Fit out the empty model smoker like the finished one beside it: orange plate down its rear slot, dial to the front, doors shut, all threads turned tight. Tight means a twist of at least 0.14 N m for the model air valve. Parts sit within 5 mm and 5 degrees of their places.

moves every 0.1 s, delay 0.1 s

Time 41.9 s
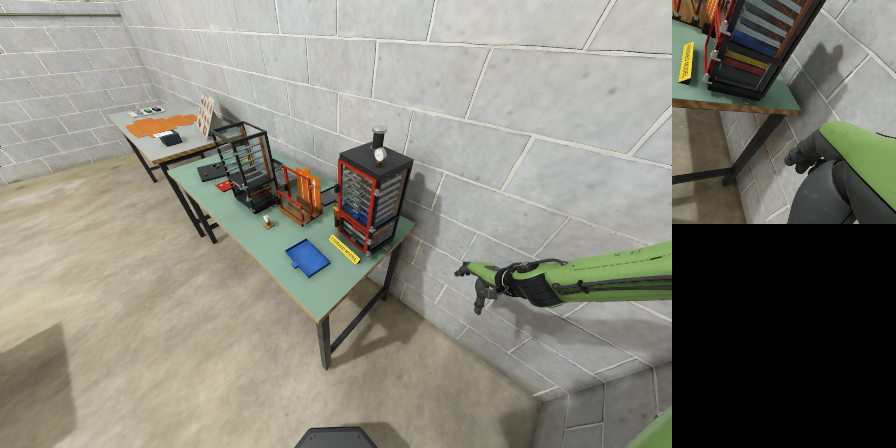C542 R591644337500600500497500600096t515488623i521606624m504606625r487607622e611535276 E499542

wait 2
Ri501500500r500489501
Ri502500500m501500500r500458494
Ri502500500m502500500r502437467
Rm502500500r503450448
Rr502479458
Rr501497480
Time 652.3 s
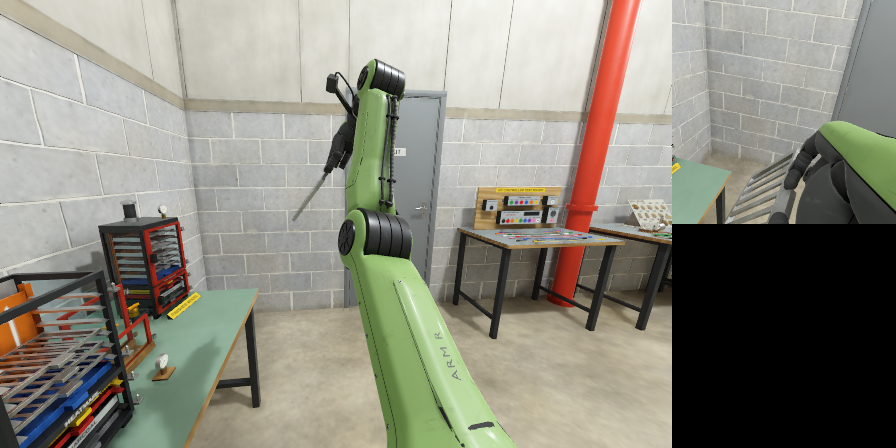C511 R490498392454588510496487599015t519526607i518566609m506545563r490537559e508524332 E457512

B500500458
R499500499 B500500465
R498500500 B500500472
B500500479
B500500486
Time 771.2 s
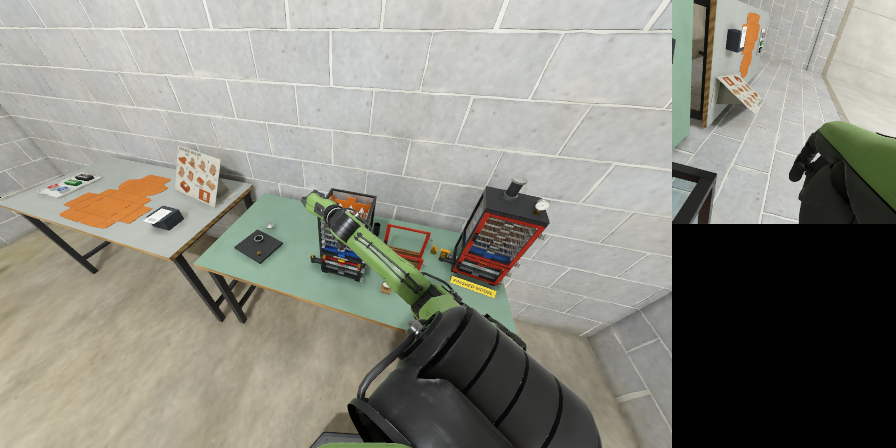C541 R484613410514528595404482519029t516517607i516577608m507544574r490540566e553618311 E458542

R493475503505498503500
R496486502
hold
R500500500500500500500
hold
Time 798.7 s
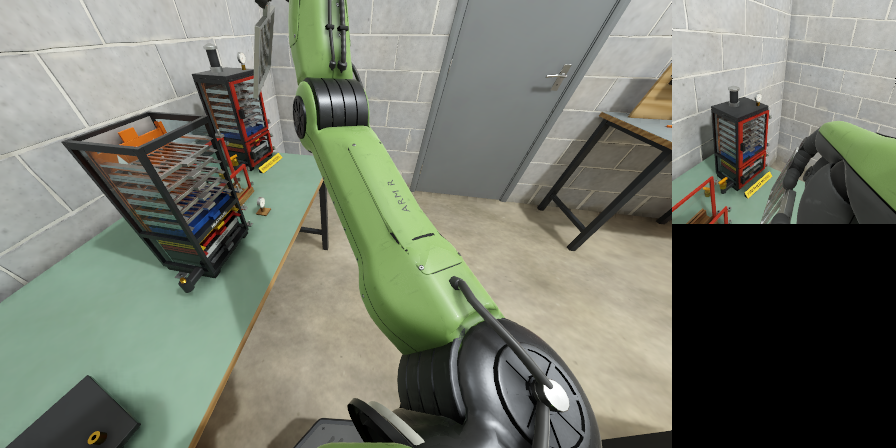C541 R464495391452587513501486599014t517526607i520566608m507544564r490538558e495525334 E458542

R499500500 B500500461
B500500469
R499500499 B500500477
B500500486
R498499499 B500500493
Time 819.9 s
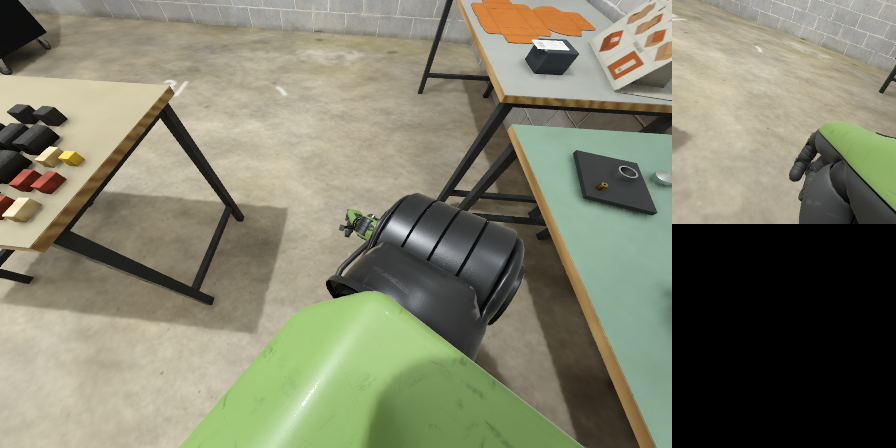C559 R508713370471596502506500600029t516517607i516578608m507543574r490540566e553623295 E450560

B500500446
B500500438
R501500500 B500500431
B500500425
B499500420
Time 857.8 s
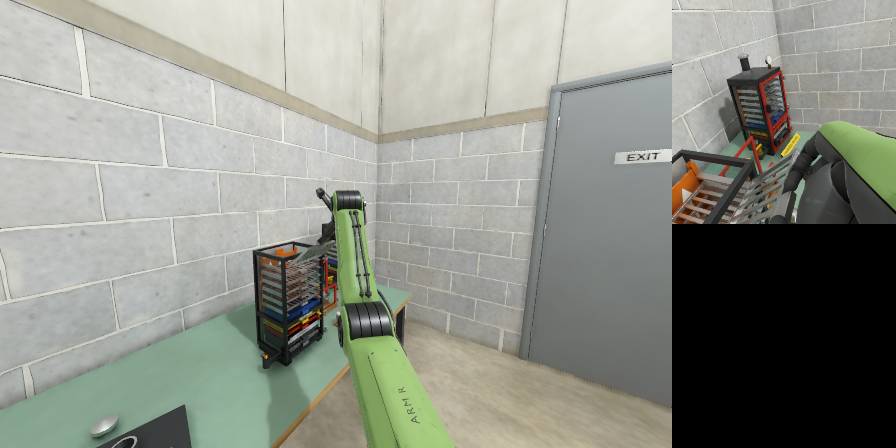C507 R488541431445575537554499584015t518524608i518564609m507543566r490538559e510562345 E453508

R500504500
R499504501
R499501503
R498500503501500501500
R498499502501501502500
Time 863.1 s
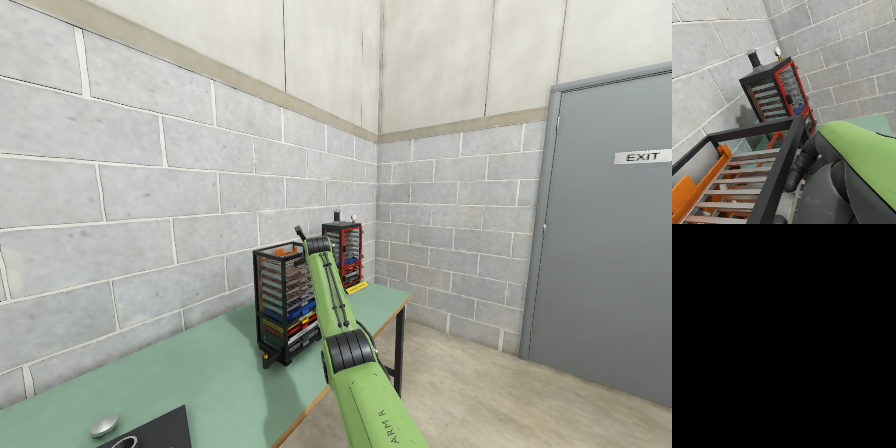C507 R465563448435557549559498581015t518524608i518564609m507543566r490538559e502577344 E453508

R499501500
Rt500510495i503487493
Rt500503499i501495498
Rt500499500i500501500
Rt499497500i499502500
Rt500495501i499504500
Rt499495500i499505500
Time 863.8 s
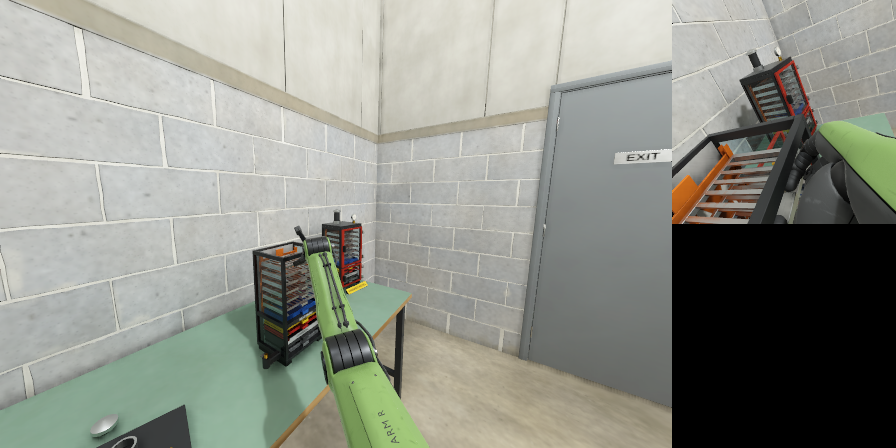C507 R465563448434557549559498581016t518523608i518565609m507543566r490538559e502577344 E453508

Rt498493499i498512499m500500504r500501503
R501499500t499497498i499509499m500500506r500501504
Ri499505499m500500506r500502505
Rt500501499m499500504r500502504
hold
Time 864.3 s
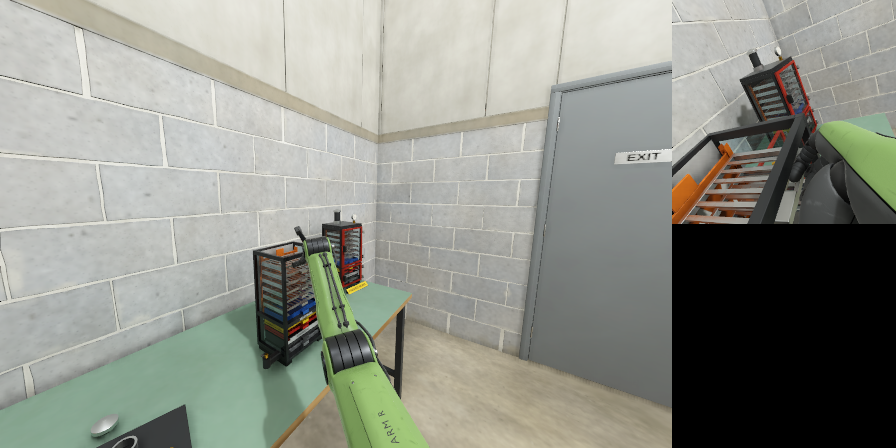C507 R465563448435557550559498581029t517516607i516577608m507543572r490539563e502577344 E453508

hold
R506500495500502499500m500500501r500500501
R512499490500503499500
R518497486499504498500
R522494483499505497500
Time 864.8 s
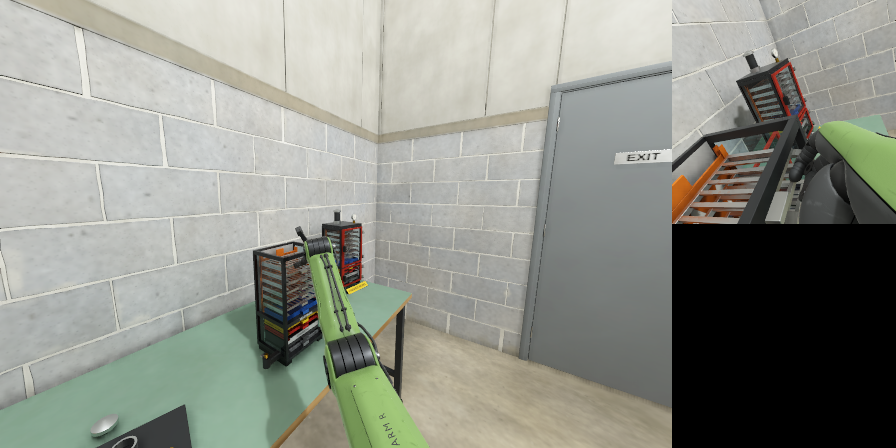C507 R467563446436558551561497579028t516517607i516576608m506543574r490540566e504580344 E453508

R521492483500504497500
R518493485500504498500
R510495491
hold
hold
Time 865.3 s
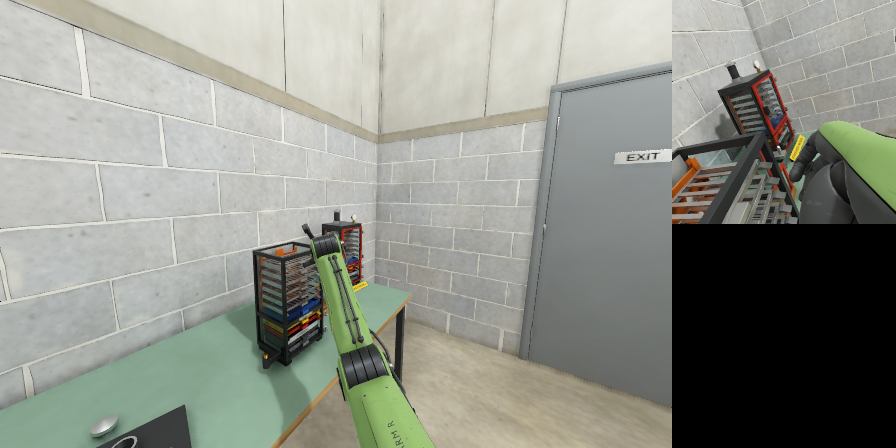C507 R477560439442560555566495575028t516517607i516576608m506543574r490540566e510585344 E453508

hold
Rt500500501i500501502m500500501
Rt501496508i500507510m500501511
Rt501487515i503518516m499510532
Rt498477515i503525513m499538546
Rt498477508i505519506m501559537
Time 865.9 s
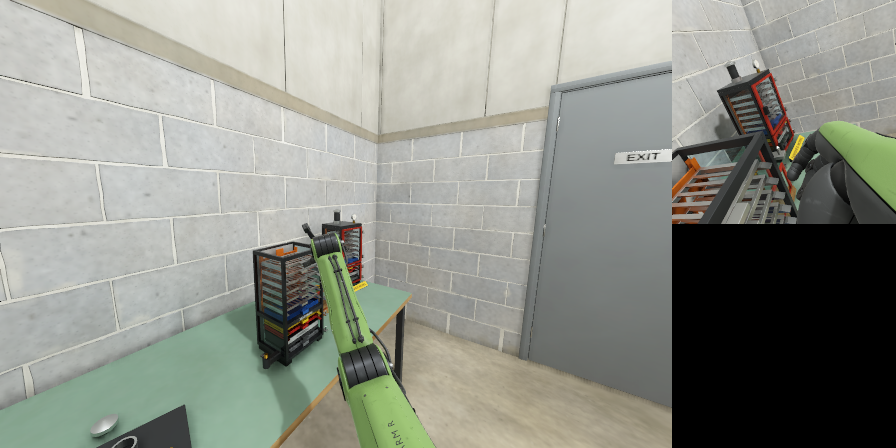C507 R477560439442560555566496575038t517512615i516586619m506544589r490540566e510585344 E453508

Rt499486502i506509501m501544518
Rt500495499m501525501
Rt500497499i502501500m500511499
hold
hold
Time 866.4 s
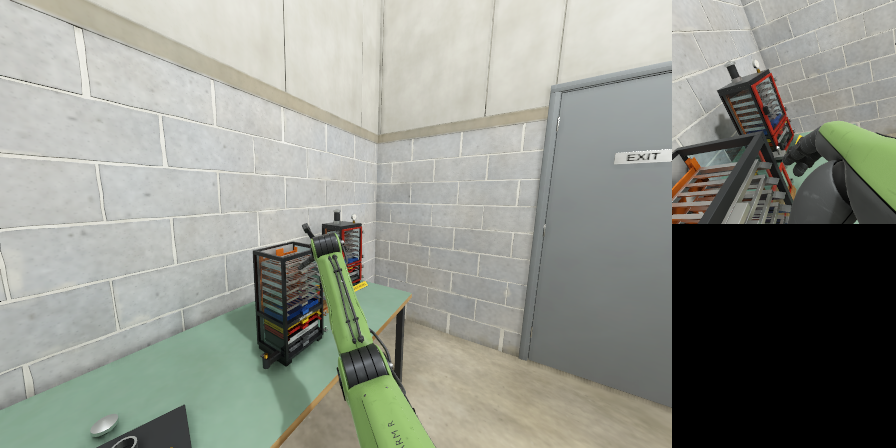C507 R477560439442560555566496575096t516490623i524605624m506603625r490540566e510585344 E453508

hold
hold
E500503
E497521
E494551
E490582
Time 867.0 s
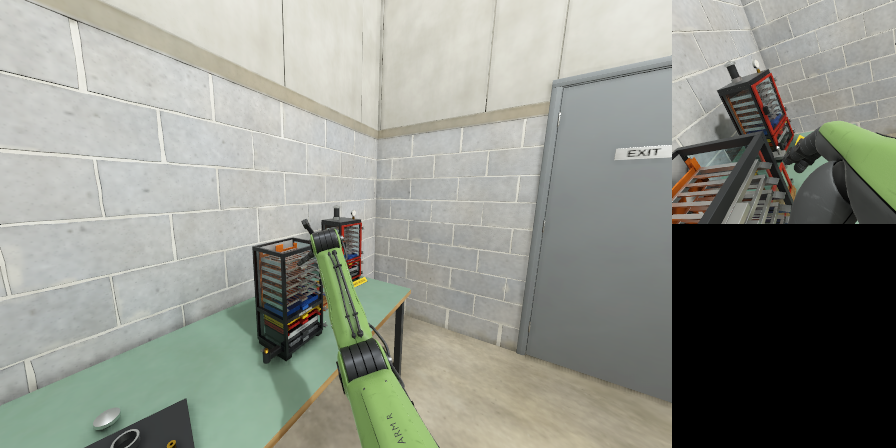C509 R476559439442560554566496575096t515488623i523606624m506606625r490540566e509584344 E452510

E488598
E488593
E491566
hold
hold
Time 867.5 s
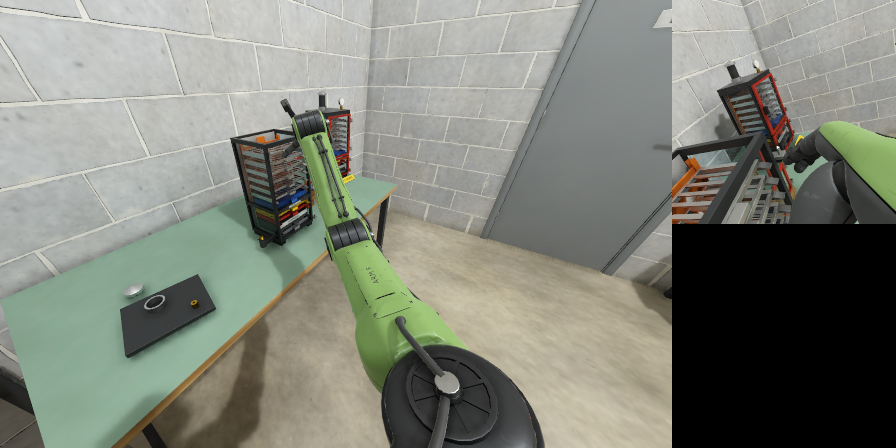C534 R465550438439560551562496579096t515488623i523606624m506606625r490540566e503574346 E449534

hold
hold
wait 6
R501492499503499498500t500513502i500490501m500493500
R503482499507497497500t500517502i500486501m500488500
R505471498511496495500t500515501i500487500m500488500
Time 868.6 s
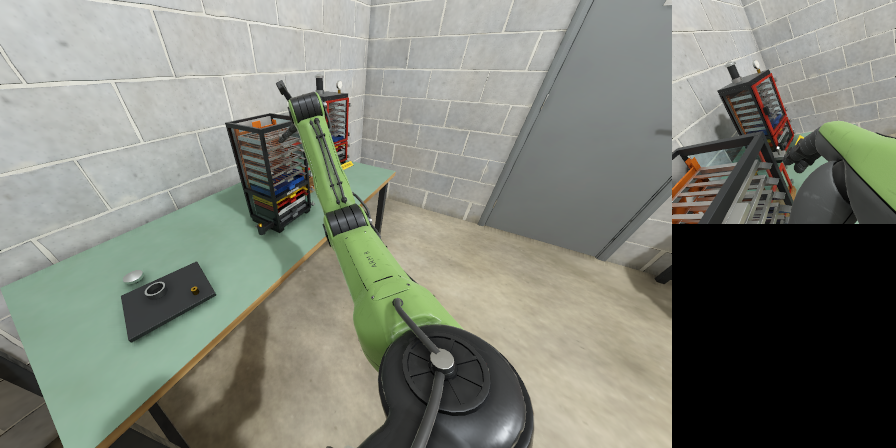C536 R464548438439560551561494579096t515490624i523603625m506605625r490540566e503573346 E449536

R506464496513496494500t499503500i500496500m500489500
R507460495515495493500t499502500i500496500m500495500
R507460494516496493500i500499500m501500500
R508461493515497492500t500508500i500496500m500499500r500500499
R508464493514497493500t500501500i500499500m500498500r500500501
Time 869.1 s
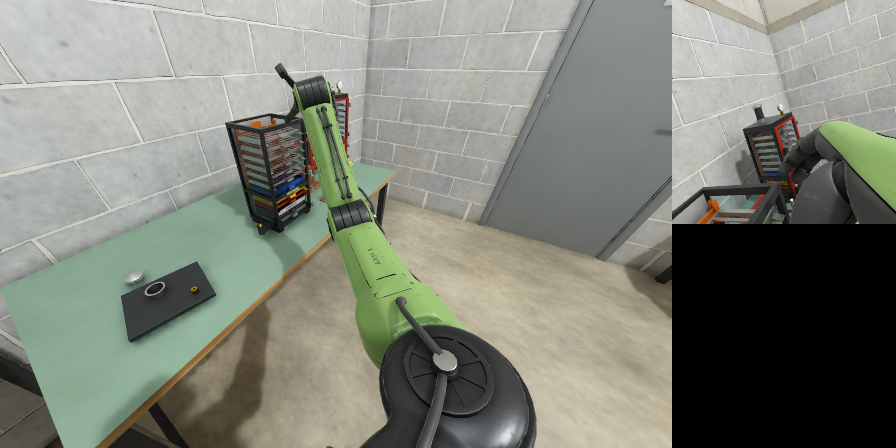C536 R467530437441554560553469579071t515504625i523589625m506590625r490540566e505571347 E449536

R506471494512498494500t501504500i500496500m500496500r500500499
R504480495508499496500t500497500i500501500m500499500r500500501
R502489497504499498500
hold
hold
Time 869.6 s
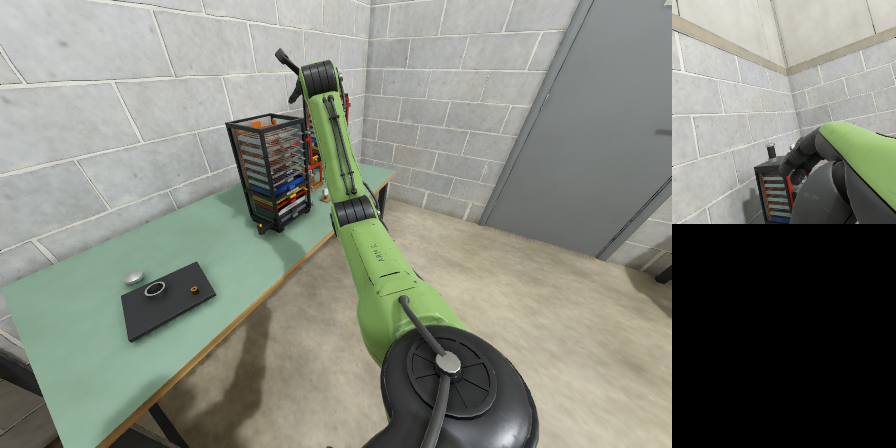C536 R471517434444548568547451574067t515506625i523588625m506588625r490540566e506568347 E449536

hold
R500500500500500500500 B500500501
R500500500 B500500504
B500500510
B500500517
B500500524
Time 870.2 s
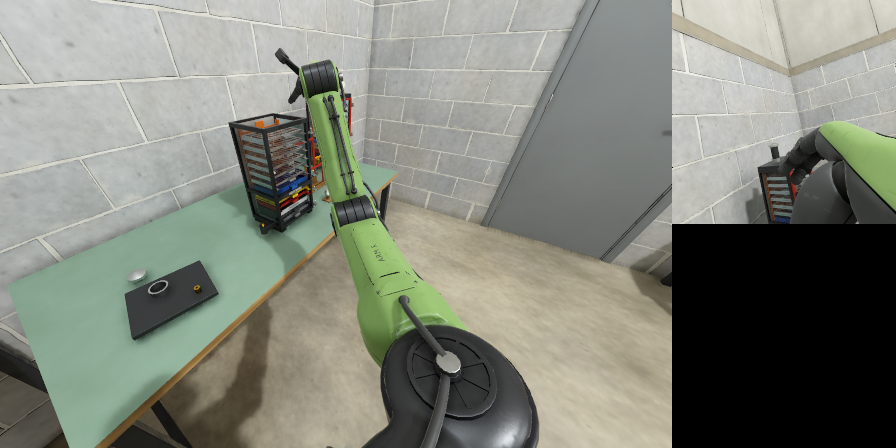C536 R470517434444548568547451574069t515505625i523589625m506589625r490540567e507568347 E449536

R498500499 B500500529
B500500534
B500500539
R499500500 B500500545
B500500550
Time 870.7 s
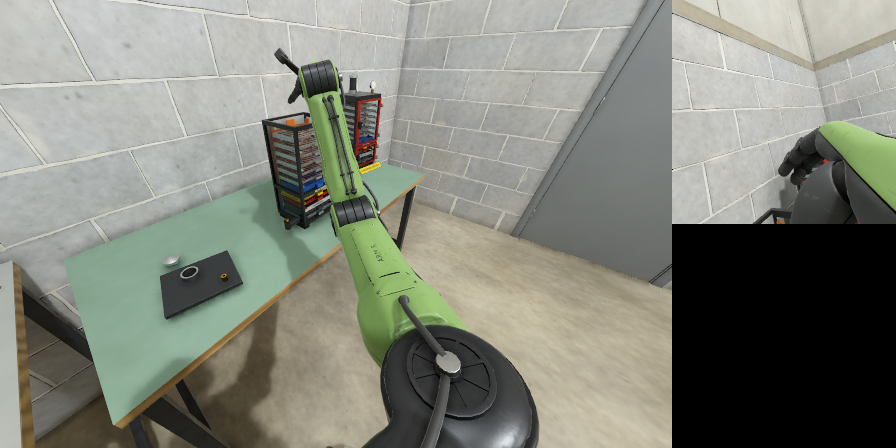C536 R470517434444548567547451574069t515505625i523589625m506589625r490540567e508569347 E449536

B500500555
B500500559
R499499499 B500500563
B500500567
B500500571
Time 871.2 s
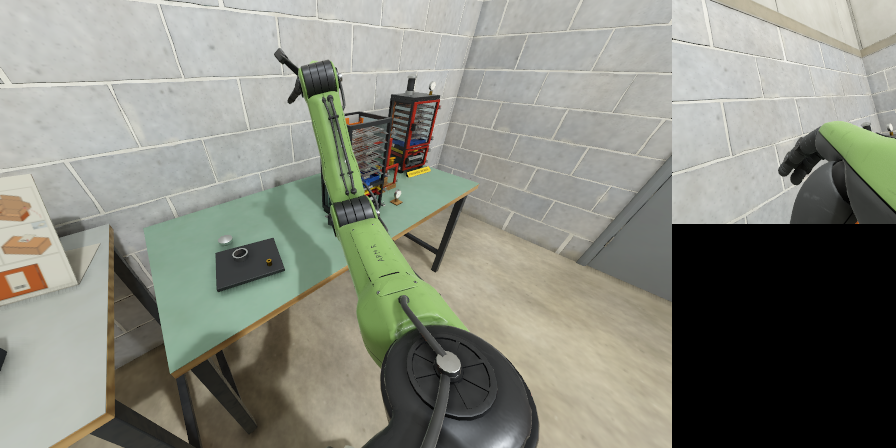C536 R470517434443548567547451574069t515505625i523589625m506589625r490540567e509569347 E449536

R499500500500500500500 B500500575
B500500579
R499500499 B500500582
B500500584
B500500586
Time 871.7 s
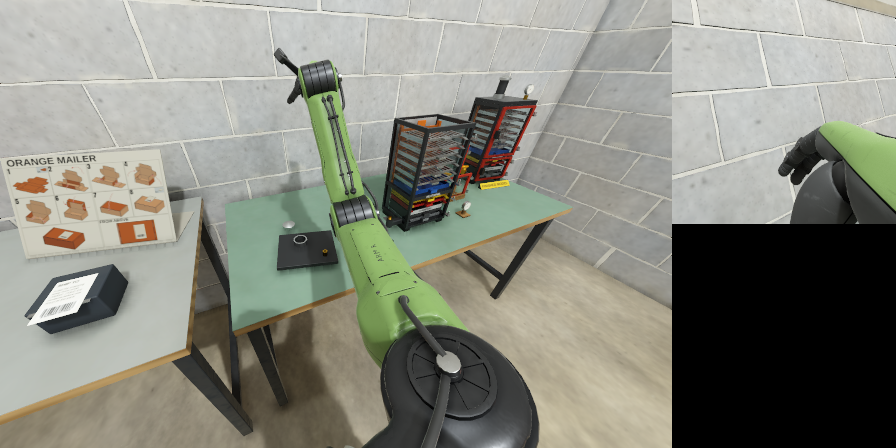C536 R470517434443548567547451574069t515505625i523589625m506589625r490540567e510568347 E449536

B500500588
B500500590
B500500591
B500500591
B500500592
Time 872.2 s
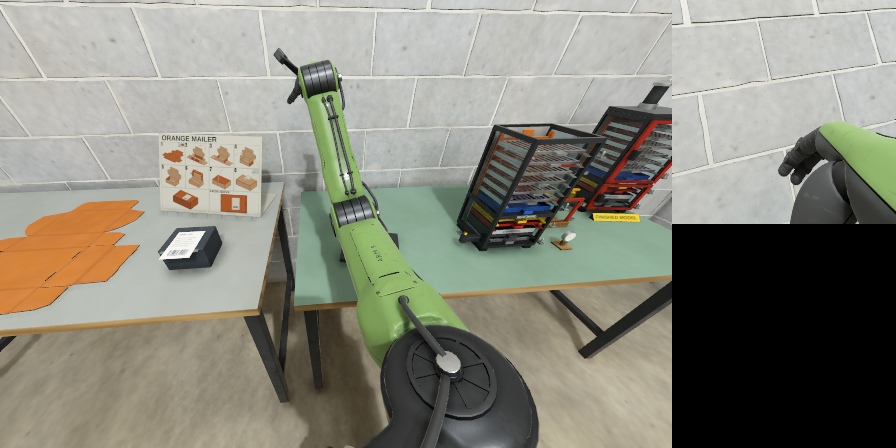C536 R470517434443548567547451574069t515505625i523589625m506589625r490540567e510569347 E449536

B500500592
B500500592
B500500591
B500500590
B500500588
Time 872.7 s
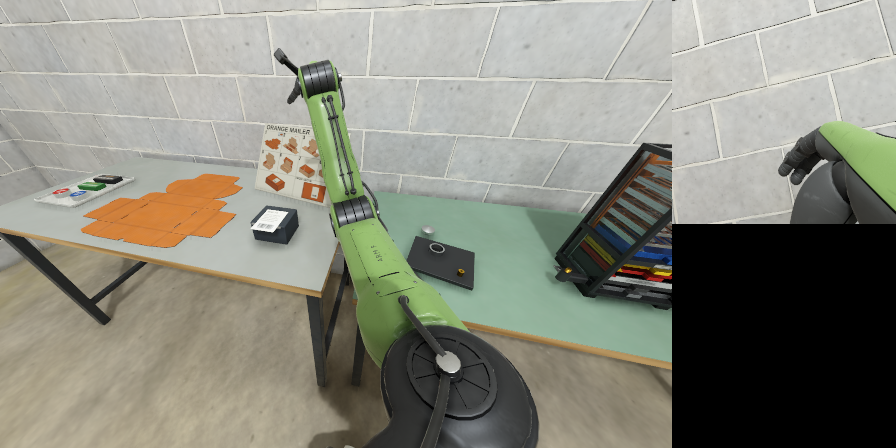C536 R470517434443548567547451574069t515505625i523589625m506589625r490540567e510569347 E449536

B500500586
B500500584
B500500582
B500500578
B500500575
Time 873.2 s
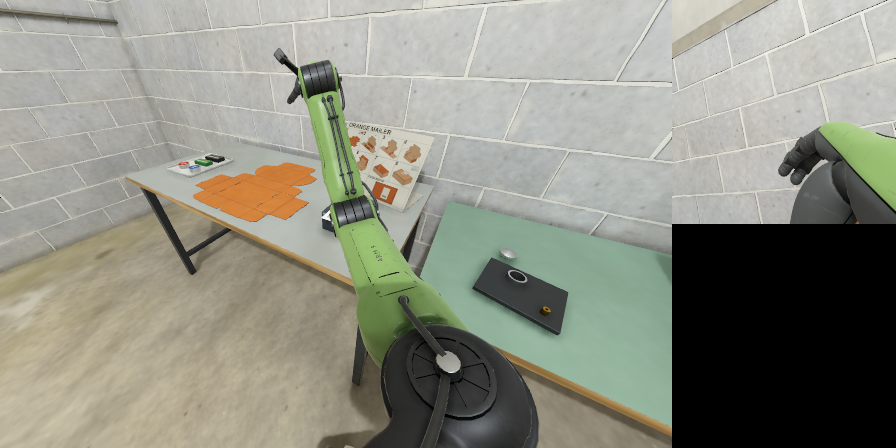C536 R470517434443548567547451574069t515505625i523589625m506589625r490540567e510569347 E449536

B500500571
B500500568
B500500563
R500499500 B500500559
B500500554
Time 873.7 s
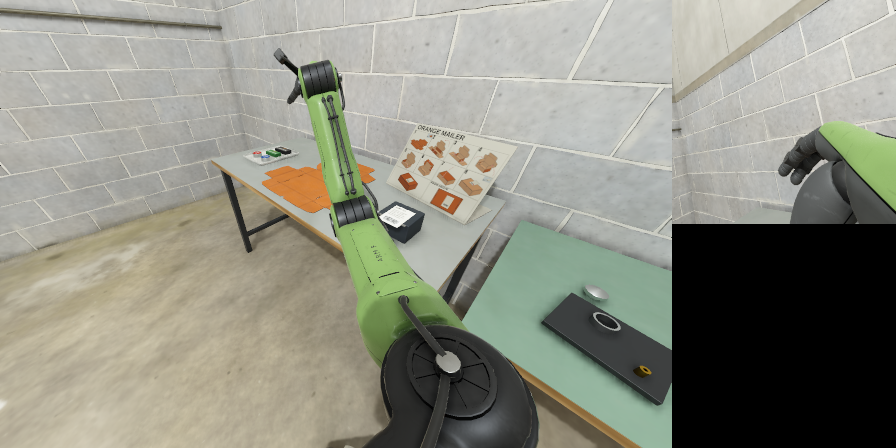C536 R470517434443548567547451574069t515505625i523589625m506589625r490540567e509569347 E449536

B500500549
R500500500 B500500544
R501500500 B500500539
B500500534
B500500528
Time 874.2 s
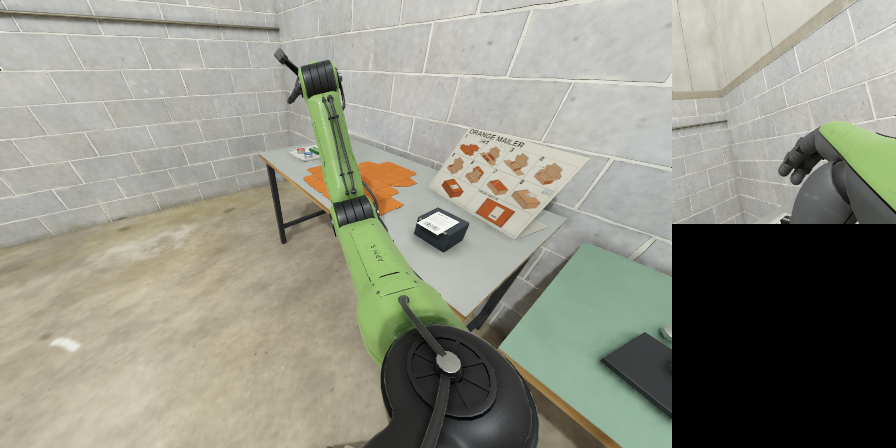C536 R470517434444548567547451574069t515505625i523589625m506589625r490540567e508569347 E449536

B500500522
B500500516
R502499500 B500500510
hold
hold
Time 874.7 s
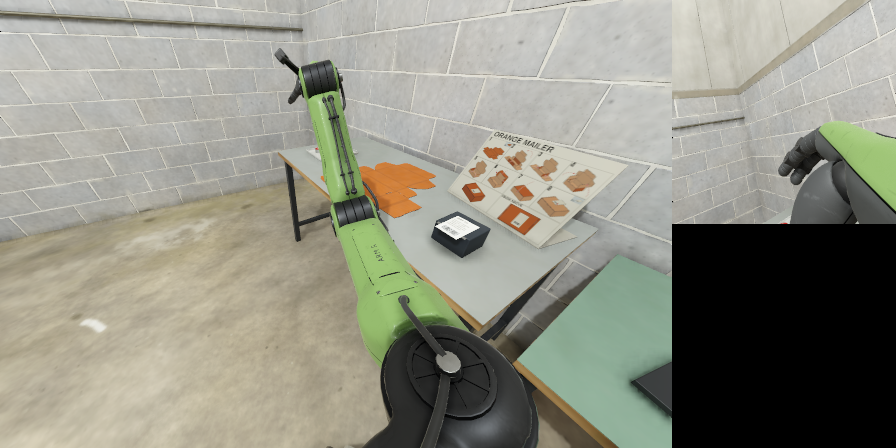C536 R470517434444548568547451574069t515505625i523589625m506589625r490540567e507569347 E449536

hold
R500500500500500500500 B499500500
B495500499
B489500498
B483500497
B477500496
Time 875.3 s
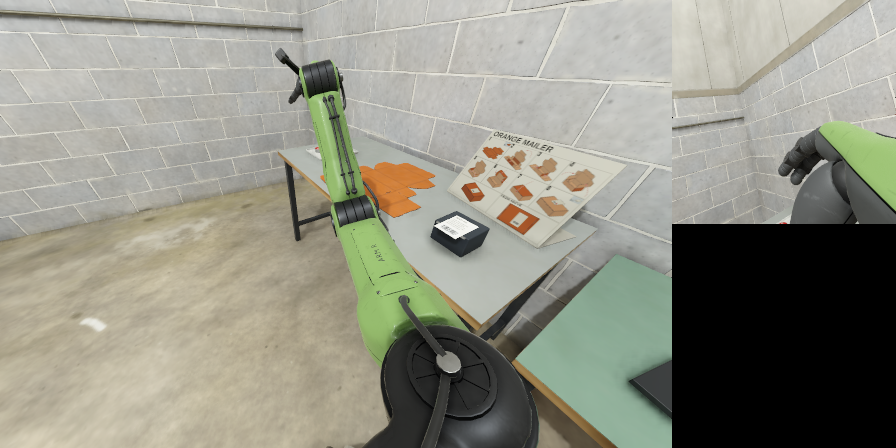C536 R471517434444548568547451574069t515505625i523589625m506589625r490540567e507568347 E449536

B470500494
R500499499 B464500493
B459500492
B454500491
B449501490
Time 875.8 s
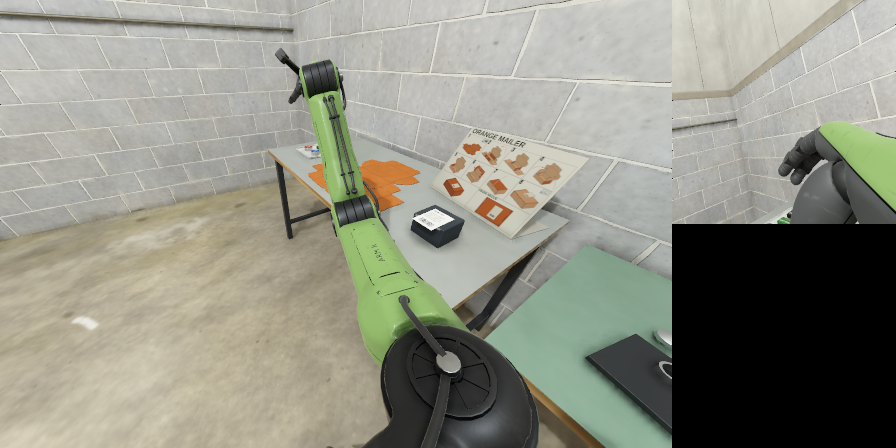C536 R471517434444548568547451574069t515505625i523589625m506589625r490540567e506568347 E449536

B444501489
B440501489
B436501490
B433501489
B430501488
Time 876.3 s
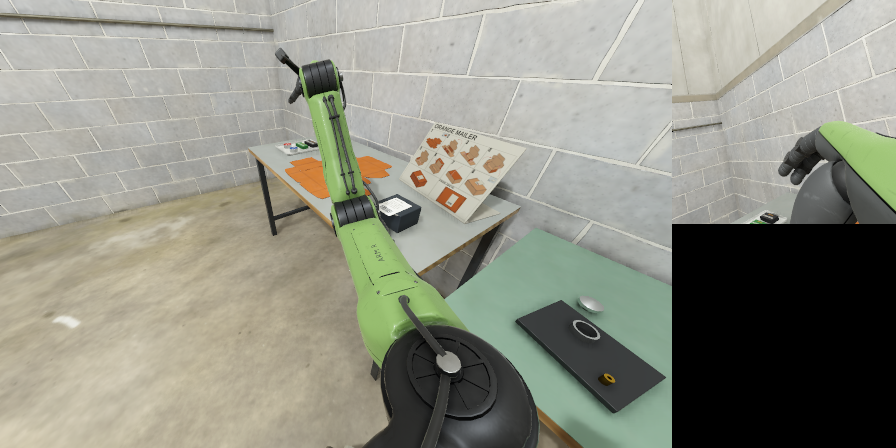C536 R471517434444548568547451574069t515505625i523589625m506589625r490540567e506568347 E449536

B427501487
B424501487
B423501487
B422501486
B422501486
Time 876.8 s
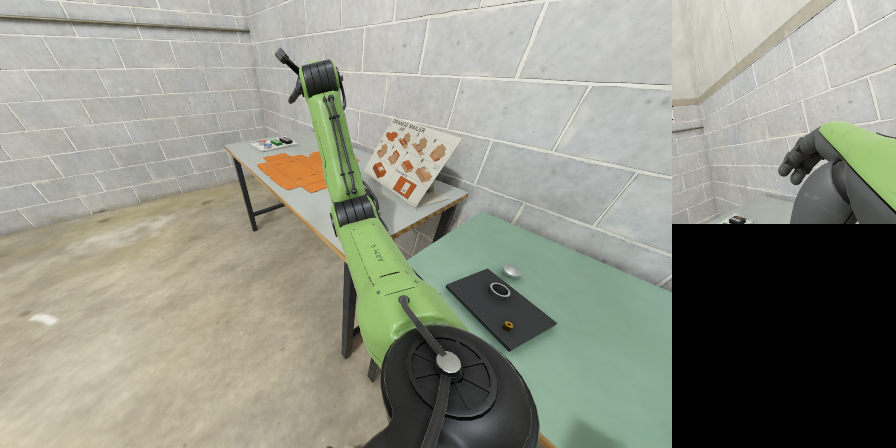C536 R471517434444548568547451574069t515505625i523589625m506589625r490540567e506568347 E449536

B421501486
B422501486
B423501486
B424501486
B426501487
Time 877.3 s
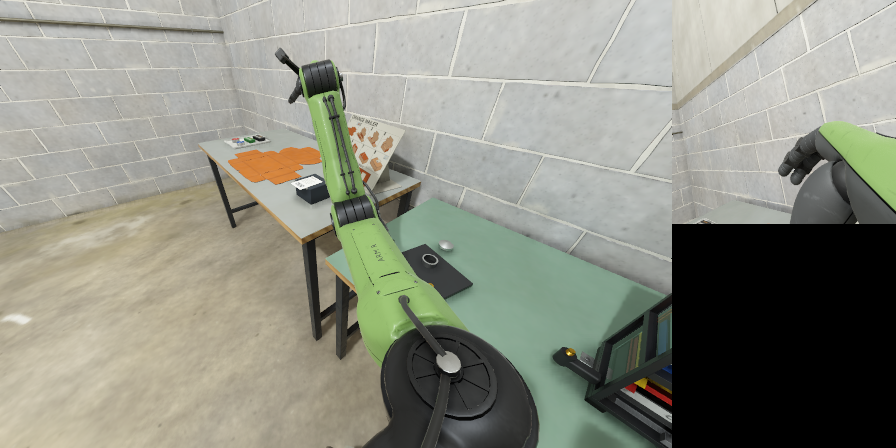C536 R470517434444548568547451574069t515505625i523589625m506589625r490540567e506568347 E449536

B429501487
B432501488
B435501488
B439501489
B443501490
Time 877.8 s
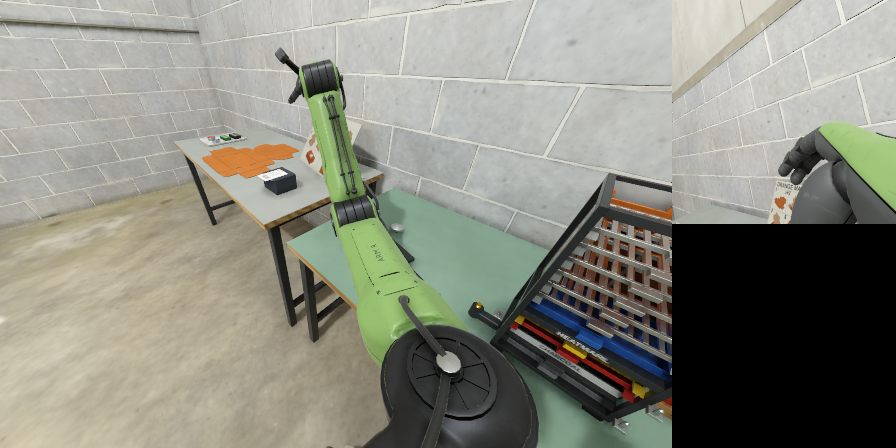C536 R471517434444548568547451574069t515505625i523589625m506589625r490540567e506568347 E449536

B448500492
B453500493
B458500493
B463500492
B469500494
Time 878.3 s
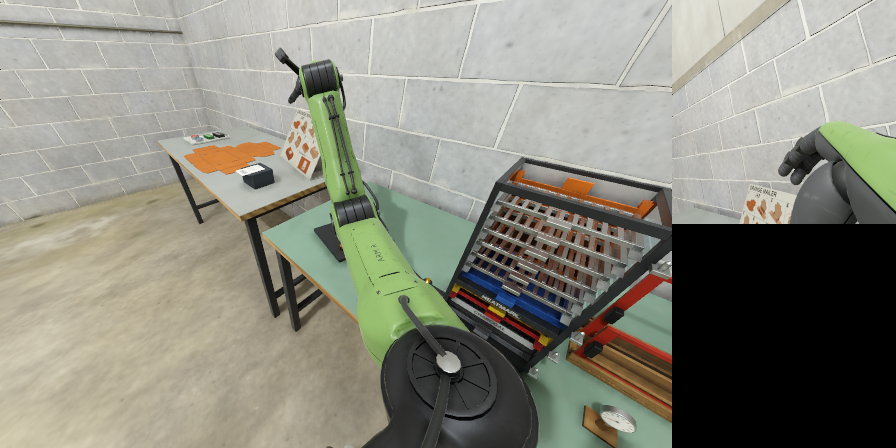C536 R470517434444548568547451574069t515505625i523589625m506589625r490540567e506568348 E449536

B475500494
B481500496
B488500497
B494500499
hold
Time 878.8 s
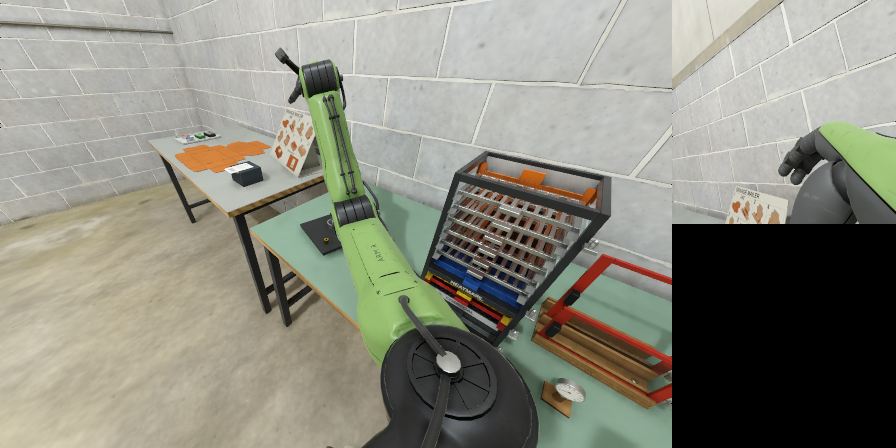C536 R470517434444548568547451574069t515505625i523589625m506589625r490540567e506568348 E449536

hold
hold
hold
R500510502498500498500
R499522506495501496500
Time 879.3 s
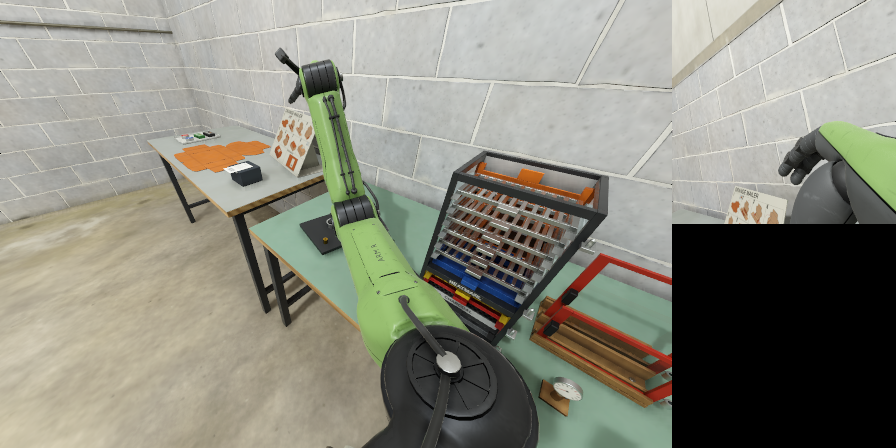C536 R471517434444548568547451574069t515505625i523589625m506589625r490540567e506568347 E449536

R499535509491501494500
R500543510489502493500
R500549510489502492500
R502550509488502492500
R503551507488502492500
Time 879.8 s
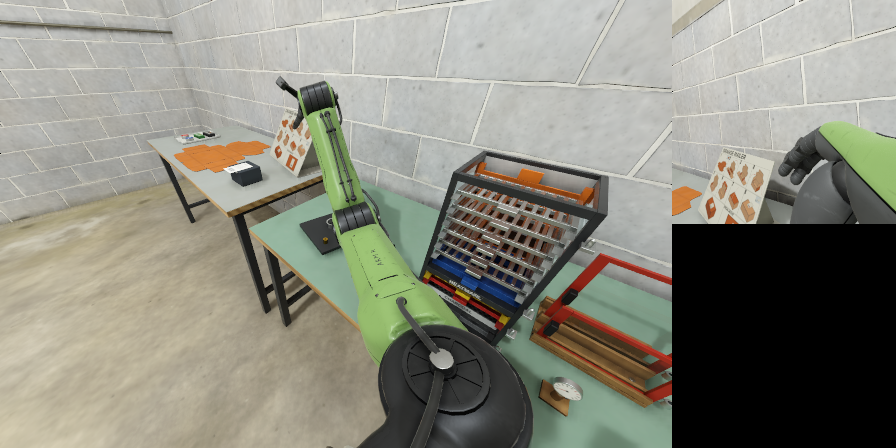C536 R471538439452564560544459580069t515505625i523589625m506589625r490540567e507573347 E449536

R505551505488502492500
R506551504488502491500
R507551503487502491500
R508551501487502491500
R510551499488502491500
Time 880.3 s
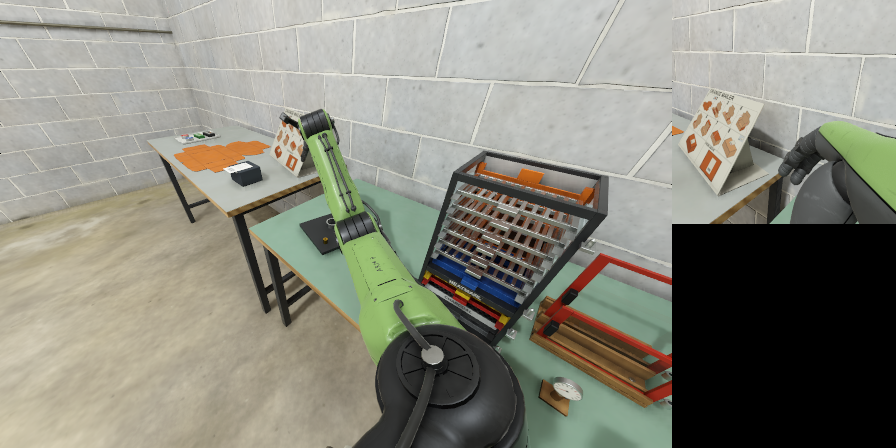C536 R474565441464582545541471586069t515505625i523589625m506589625r490540567e509578346 E449536

R511550497488502491500
R513550496487502492500
R514549494487502492500
R515549492487502491500
R516548491488502491500
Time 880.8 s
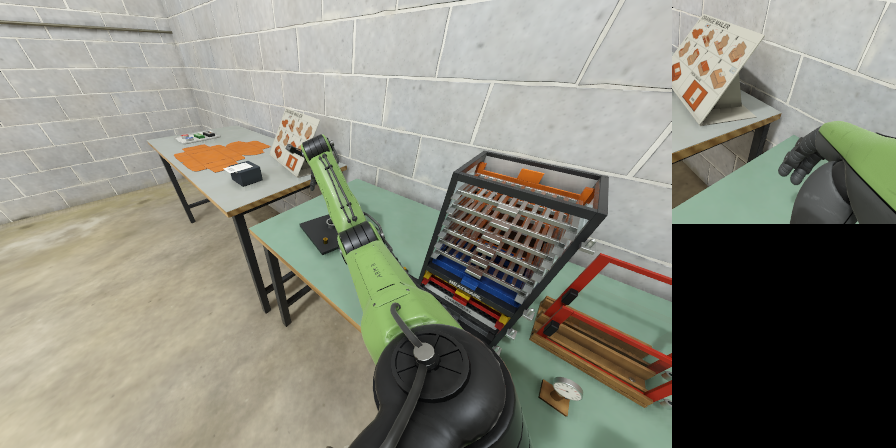C536 R481591438479594526541484590069t515505625i523589625m506589625r490540567e511584344 E449536

R517547490488502491500
R518545488488502492500
R518541488488502492500
R515532489490502494500
R511521492493501496500
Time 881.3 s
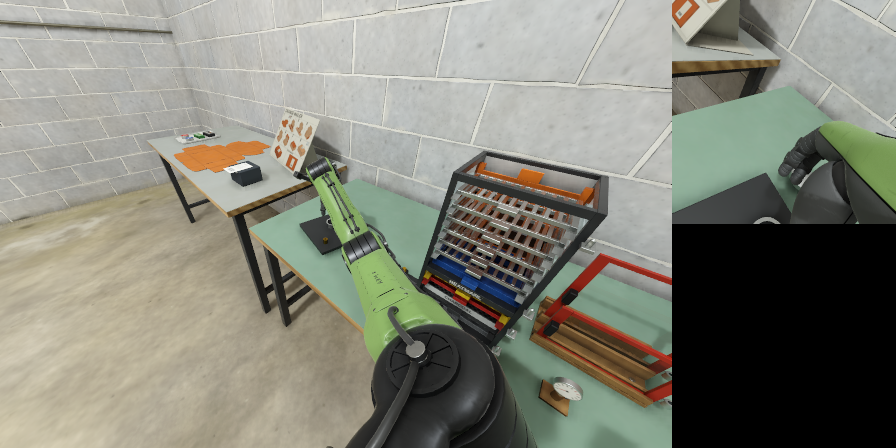C536 R490614432494600506542497591069t515505625i523589625m506589625r490540567e513590342 E449536

R506511495
R502505498499500499500
hold
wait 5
R499499499
hold
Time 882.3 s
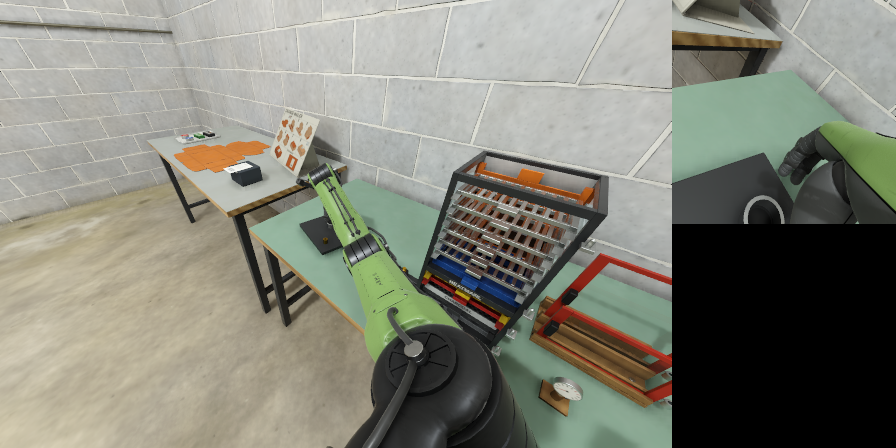C536 R492619430497600502543500590069t515505625i523589625m506589625r490540567e514591342 E449536

hold
hold
R501507501
R501514502
R500519501
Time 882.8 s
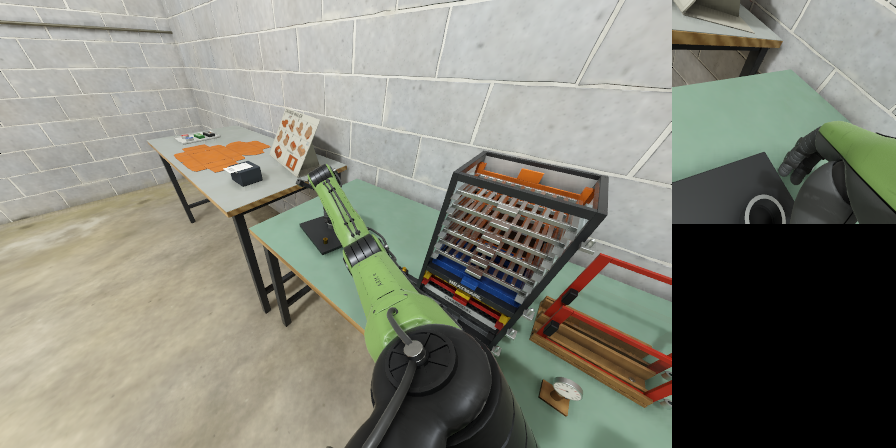C536 R492620430497600502543500590069t515505625i523589625m506589625r490540567e514592342 E449536

R500519500
R500518500
R500517500
R500511499
R500504499
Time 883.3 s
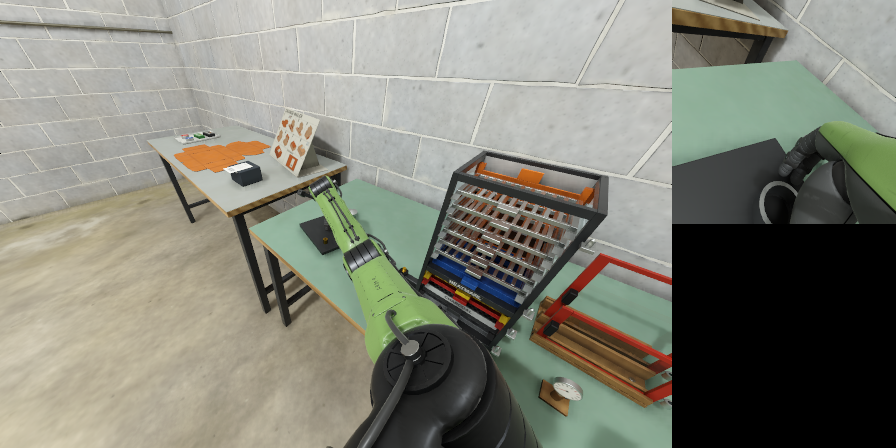C536 R492630430497600501543500590069t515505625i523589625m506589625r490540567e514594341 E449536

R500500500500500500500
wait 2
Rt500502500i500496500m500496500
Ri500495500m500495500
Rt500502500m500495500
Rt500503500i500495500m500495500
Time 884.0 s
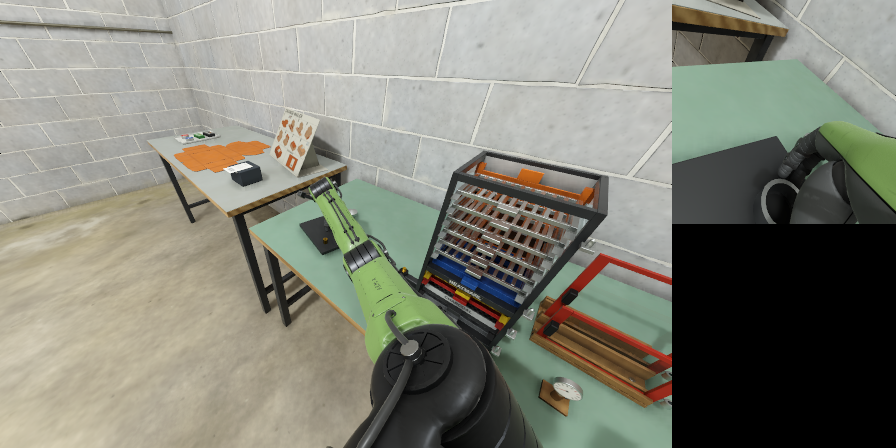C536 R493630430497600502543500590064t515506625i523585625m506586625r490540567e514595340 E449536

Ri500495500m500495500
Ri500495500m500495500
Rt500503500i500495500m500495500
Ri500495500m500495500
Rt500503500i500495500m500495500
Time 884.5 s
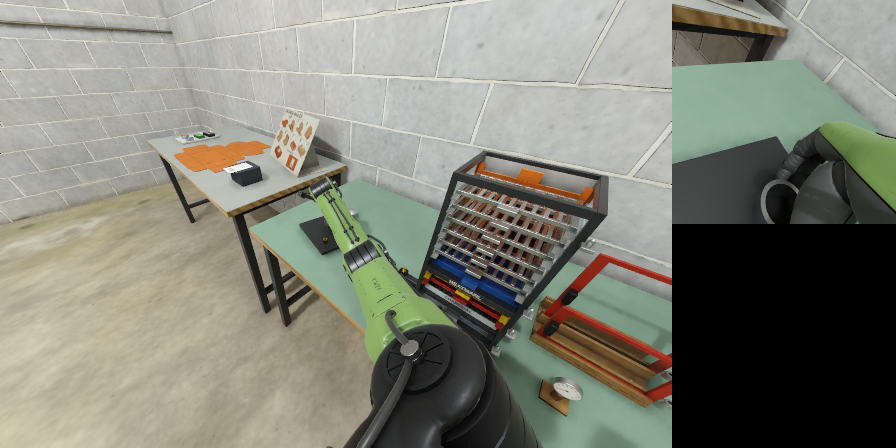C536 R493630430497600502543500590054t515510625i523578625m506578625r490540567e514595340 E449536

Rt500504500i500495500m500495500
Rt500504500i501500500m500495500
Rt500505500m500501500
Rt500505500
Rt501511498i499493499m500494498r500500498
Rt502522495i498487497m500488496r500500497
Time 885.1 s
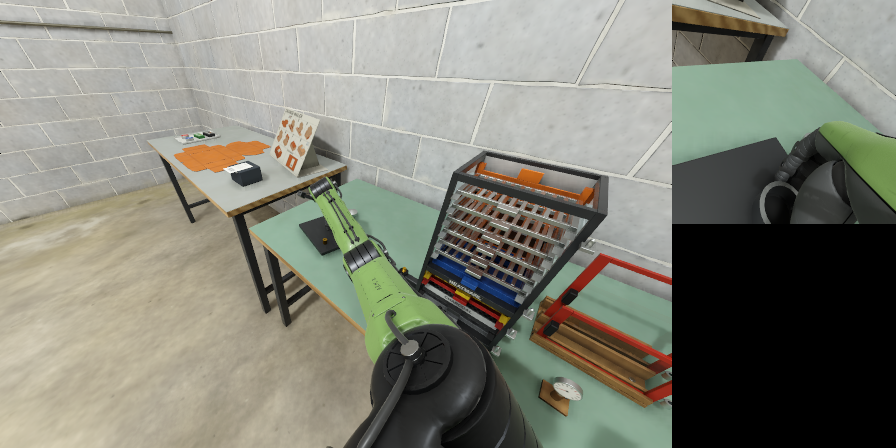C536 R492630430497600501543500590044t515516625i524575625m506575625r490540567e514595340 E449536

Rt503531491i498483496m500483495r500500497
Rr500500497
Rt503531491i498483496m500484495r500500497
Rr500500497
Rm499484495r500500497
hold
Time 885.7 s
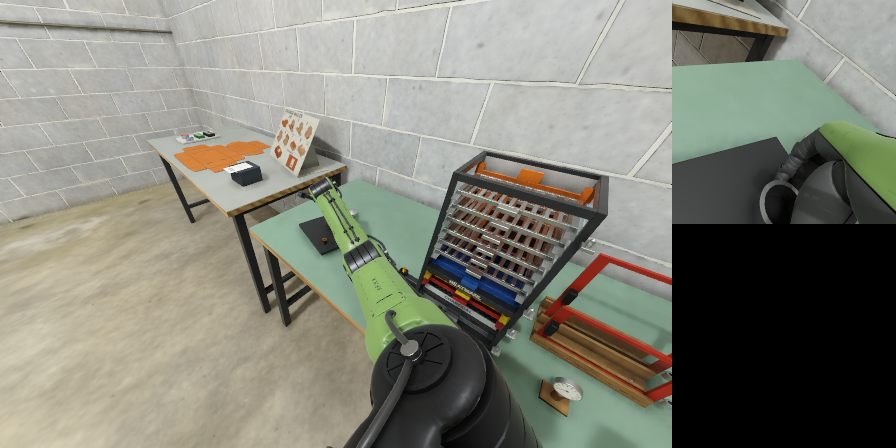C536 R492630430497600502543500590040t515518624i524572625m507572625r490540561e514595340 E449536

Rr500498498
hold
hold
Rr500499500
hold
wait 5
